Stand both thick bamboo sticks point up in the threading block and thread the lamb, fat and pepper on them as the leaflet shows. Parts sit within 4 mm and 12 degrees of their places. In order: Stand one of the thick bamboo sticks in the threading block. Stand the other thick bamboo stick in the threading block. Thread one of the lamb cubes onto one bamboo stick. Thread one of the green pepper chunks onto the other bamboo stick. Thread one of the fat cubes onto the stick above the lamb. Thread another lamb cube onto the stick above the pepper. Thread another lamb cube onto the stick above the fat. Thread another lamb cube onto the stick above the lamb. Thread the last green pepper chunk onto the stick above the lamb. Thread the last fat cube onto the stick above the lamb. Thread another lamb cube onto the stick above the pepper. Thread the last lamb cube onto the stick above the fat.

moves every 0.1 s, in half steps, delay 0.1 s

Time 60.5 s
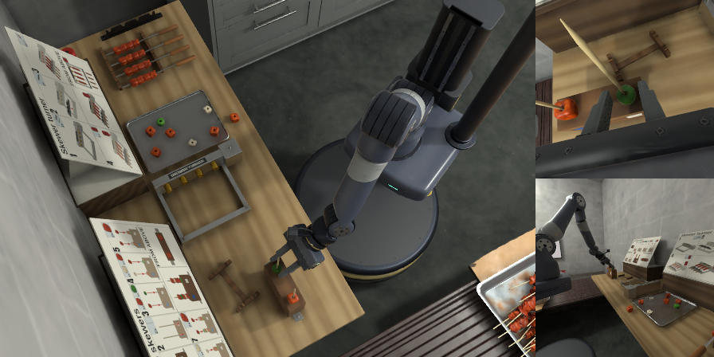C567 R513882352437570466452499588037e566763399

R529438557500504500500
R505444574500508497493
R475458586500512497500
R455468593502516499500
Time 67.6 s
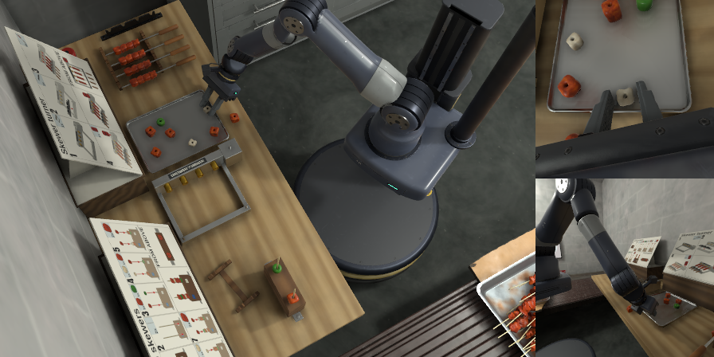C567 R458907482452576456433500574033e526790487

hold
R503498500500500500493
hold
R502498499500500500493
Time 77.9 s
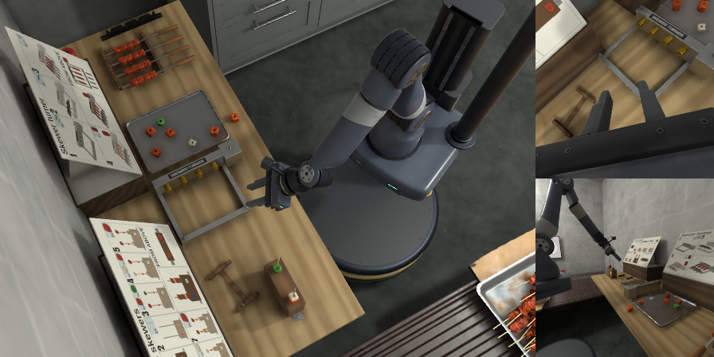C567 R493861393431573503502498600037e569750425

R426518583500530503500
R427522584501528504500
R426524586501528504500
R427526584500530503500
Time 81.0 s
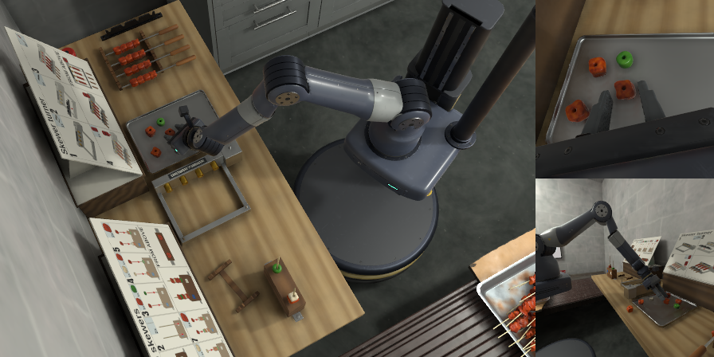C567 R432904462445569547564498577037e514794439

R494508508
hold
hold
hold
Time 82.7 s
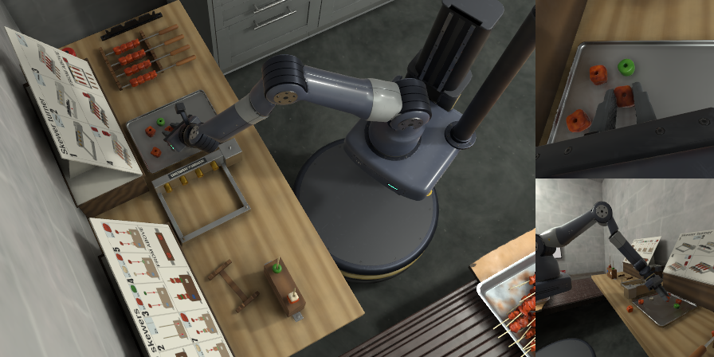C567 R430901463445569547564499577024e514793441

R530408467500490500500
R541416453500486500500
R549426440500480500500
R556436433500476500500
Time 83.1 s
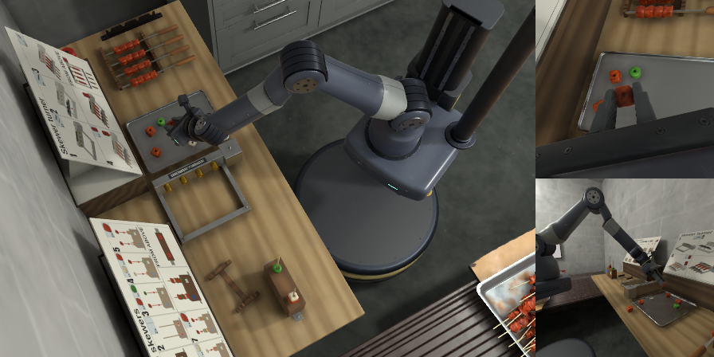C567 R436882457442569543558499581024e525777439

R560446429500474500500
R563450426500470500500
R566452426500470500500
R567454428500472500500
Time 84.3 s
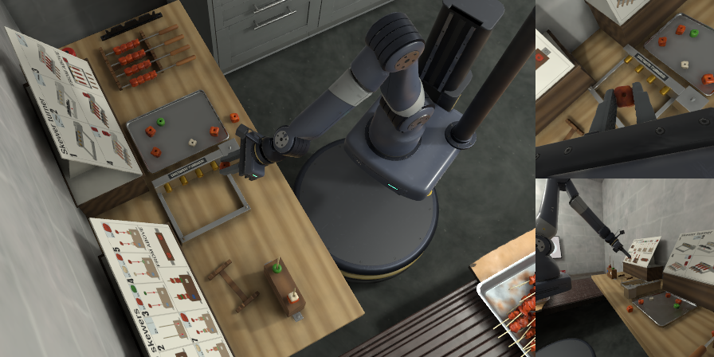C567 R476853411427568503502498600024e570748434

R580478428499470498500
R582480429500470500500
R583482428500470500500
R583486428499470498500
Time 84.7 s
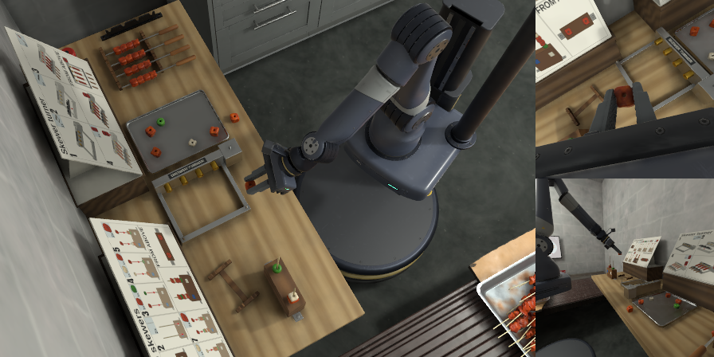C567 R495847393429568485477498597024e582744437

R583488428499472498500
R580492425499476498500
R574496420500480500500
R558502417500486500500
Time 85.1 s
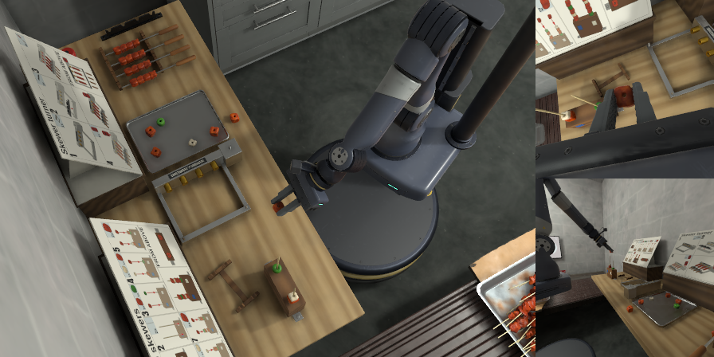C567 R512844377433569471459499591024e589743440

R537508417499492498500
R518510431499496498500
R507508452
R502504475
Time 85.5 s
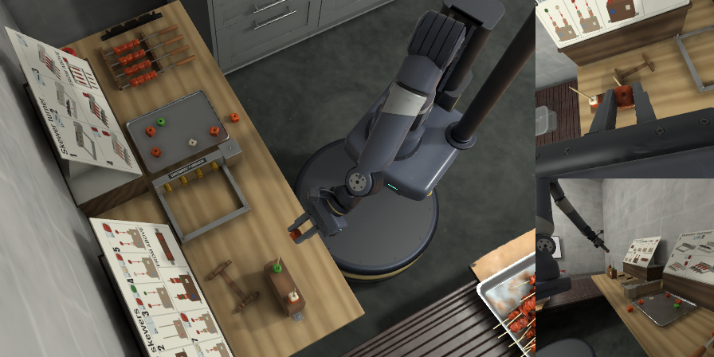C567 R521846360436569466452498588024e587745432

hold
hold
hold
hold
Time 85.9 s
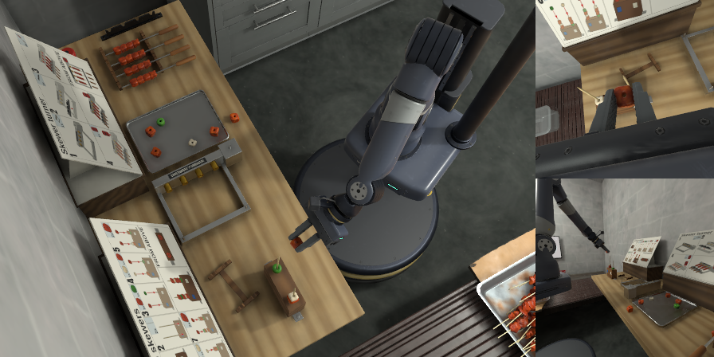C567 R521846357436569466452499588024e586745429

hold
R497500503
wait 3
R488498495
R474498485
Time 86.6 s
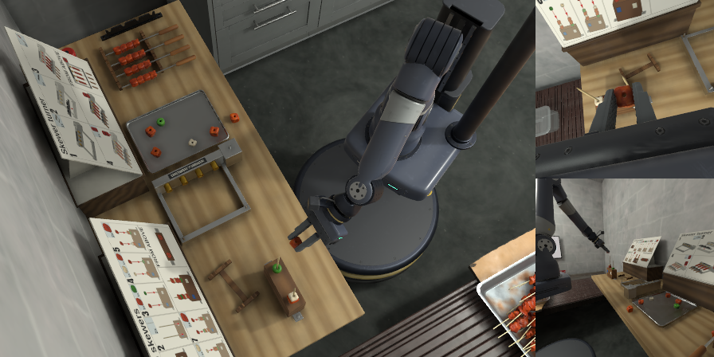C567 R521846357436569466452499588024e586745429

R464500478
R461502475
R465508477
R474516485
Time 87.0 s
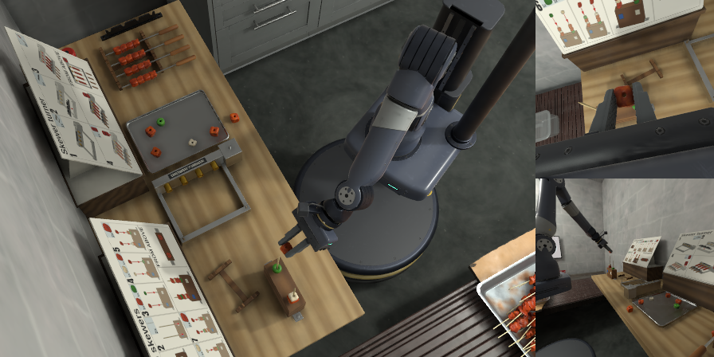C567 R515846353436569466452499588024e582747425

R486522493
R496526498
R500530503
R500532503
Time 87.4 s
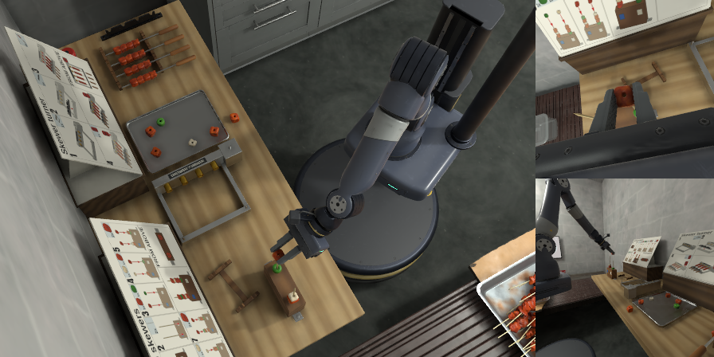C567 R510851350436569466452499588024e578749419

R500542503
R500554503
R500562503
R498560501
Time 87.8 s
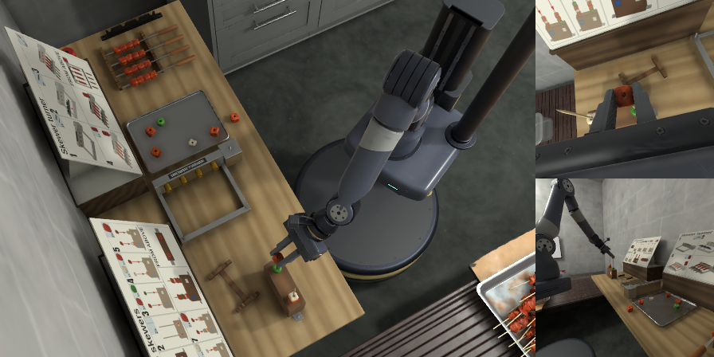C567 R510861350436569466452499588024e574752413

R500560503
R500558503
R500548503
R500536503
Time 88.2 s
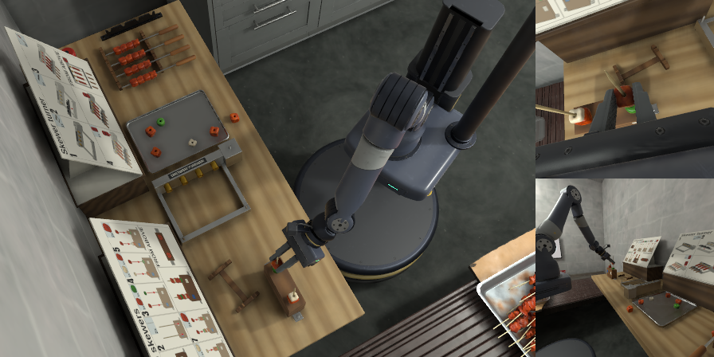C567 R510873350436569466452499588024e568759404

R500524503
R500516503
R500508503
hold
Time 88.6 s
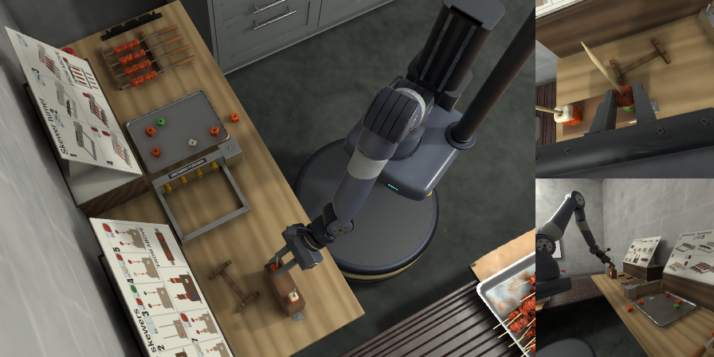C567 R510880351436568466452499588024e566762400

hold
R500500503500500500513
hold
hold
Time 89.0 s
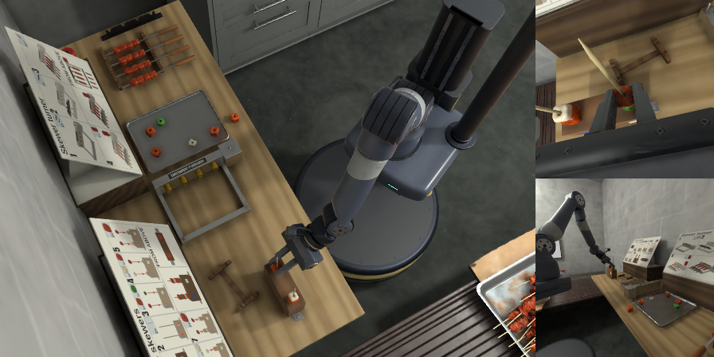C567 R510881351436568465452499588024e565763399

R500498500
R505492503
R516480510
R531462521
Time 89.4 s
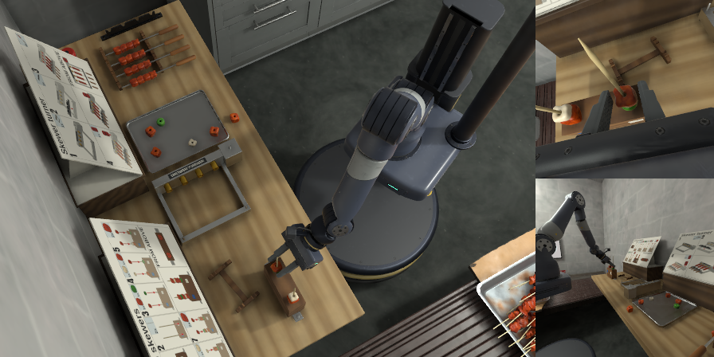C567 R510880351436568466452499588037e566762400

R544444531
R536438543500502500500
R507442555500506500500
R466458562500510500500
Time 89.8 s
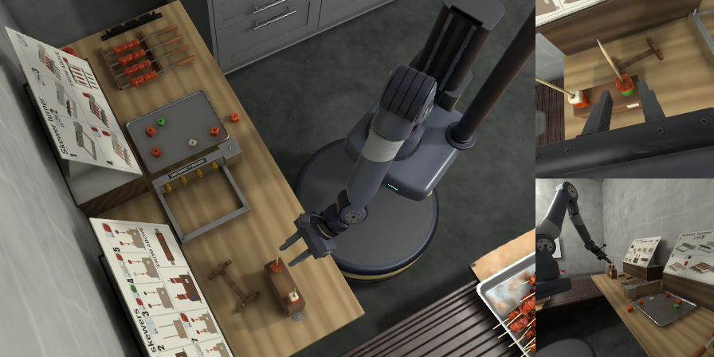C567 R518870357435568466452499588037e574754410

R436468570500518500500
R418480571500526500500
R410486570500530500500
R407490573501534502500
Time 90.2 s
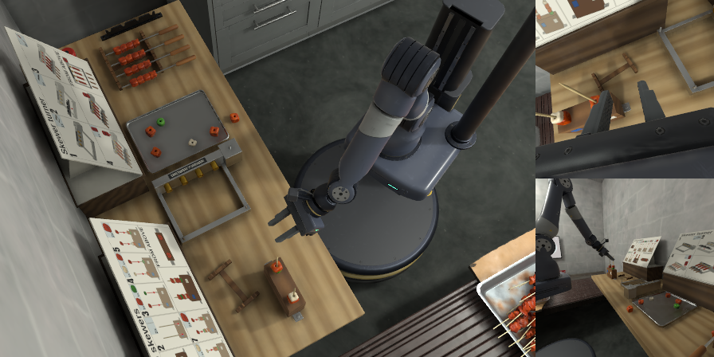C567 R507862371432568474464499593037e574750420

R410492573501534502500
R410496576501534502500
R412500576500534500500
R414502575500534500500
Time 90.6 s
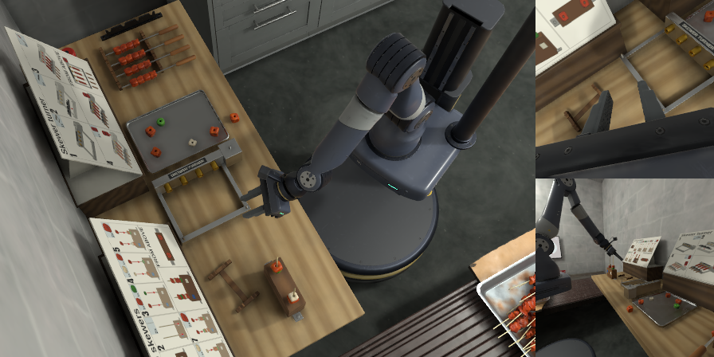C567 R488861387427568492488499599037e567751423

R414506578501536502500
R416510578501536502500
R419514578500534503500
R419516578500534503500
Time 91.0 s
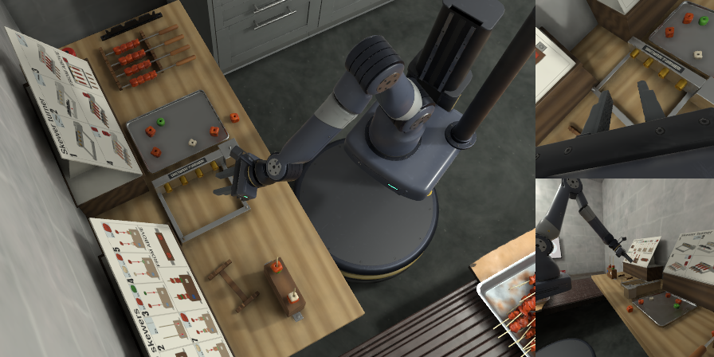C567 R470862404428568511513498599037e556755424

R421520580501534502500
R424524577500532500500
R425526579500532500500
R426530580501534502500
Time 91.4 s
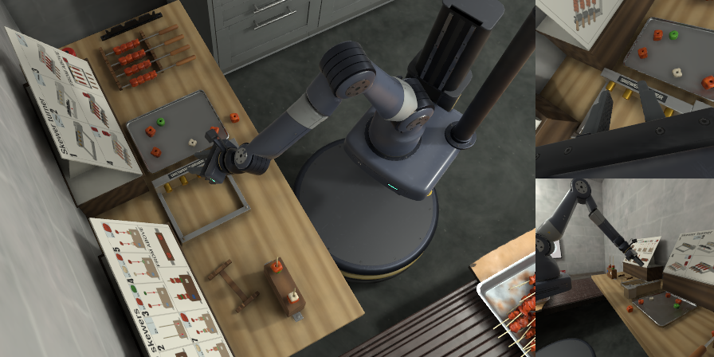C567 R453867421432568528537499593037e544762426

R429534580501534502500
R431538579501532502500
R435542575500530503500
R438552573501526502500
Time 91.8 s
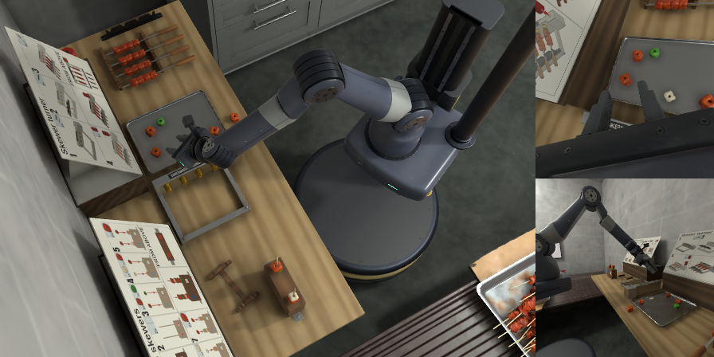C567 R440873437440568542556498583037e530774429

R442562564500518500500
R448570556500512500500
R459570542
R469560528500502503500
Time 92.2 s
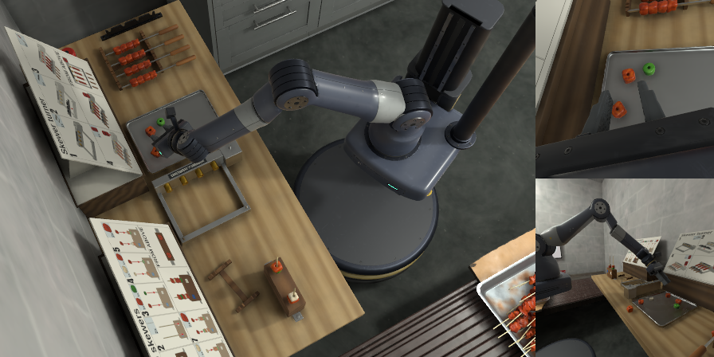C567 R427886452448568552570498572037e517790434

R481544518
R492522509
hold
R500498500
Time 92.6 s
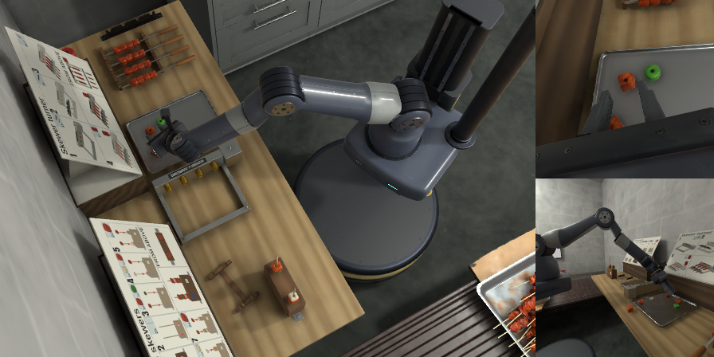C567 R421897458449567553571499570037e512800436

hold
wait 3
R503498497
hold
R504498499
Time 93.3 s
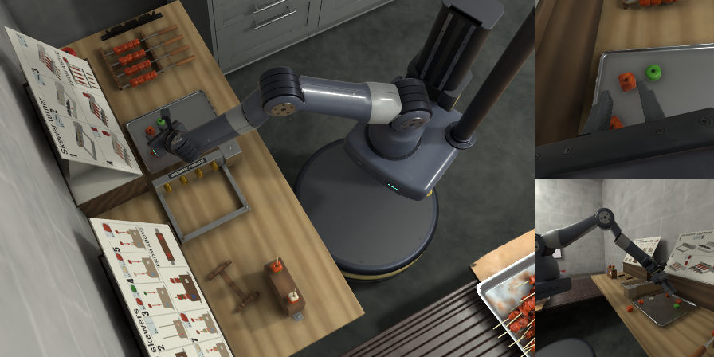C567 R421898458448567553571499571037e512800436

R503498500
hold
R501500502
R498506507
R492512512500498500500
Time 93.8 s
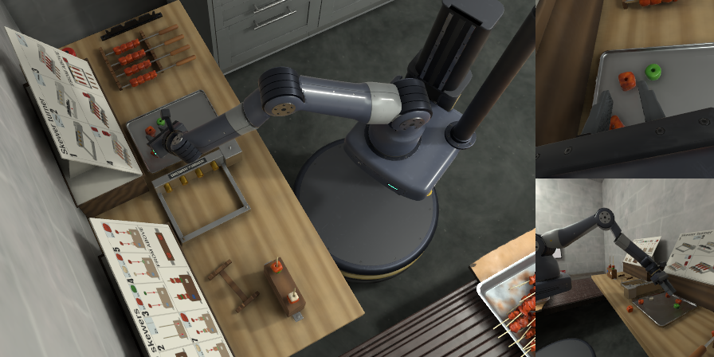C567 R421898458448567553571499571037e512800436

R485522520
R482526525502498499500
R482524523
R487518516
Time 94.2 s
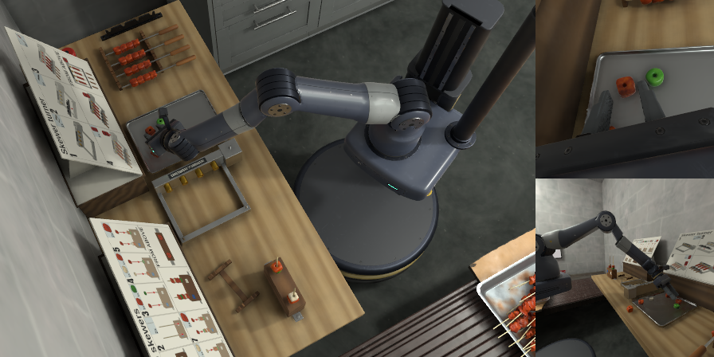C567 R418902461448567553570499571037e510805438

R491512511
R492508509
R497506505
hold
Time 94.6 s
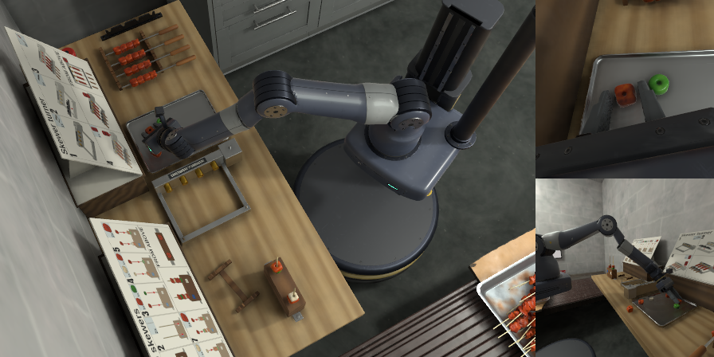C567 R415906464448567553570498572037e508809440

hold
R503496500498500501493
hold
hold
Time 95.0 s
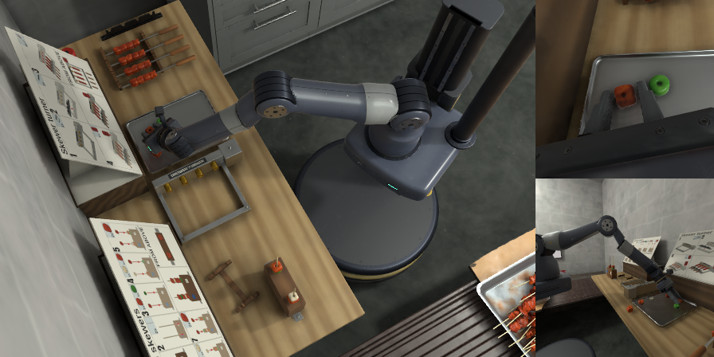C567 R415906465448567552570499571030e508809440

R500498500500500500493
hold
R502498499501500502493
hold
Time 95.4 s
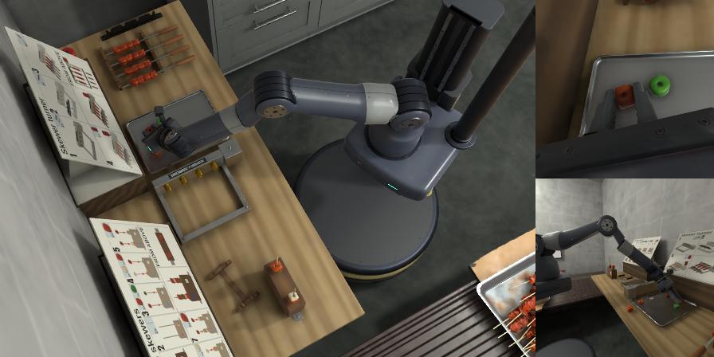C567 R415906465448567552570499571025e508809440

R503498500500500500493
R503496500
R501482502
R503460500
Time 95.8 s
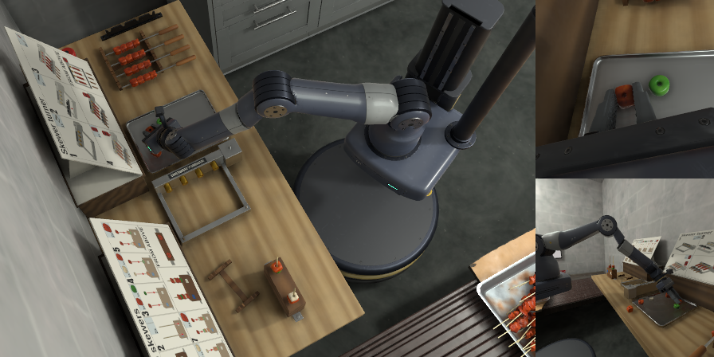C567 R415906465448567552570499571024e508809440

R508430494
R516408484500498500500
R531404469500494500500
R545414454500490500500
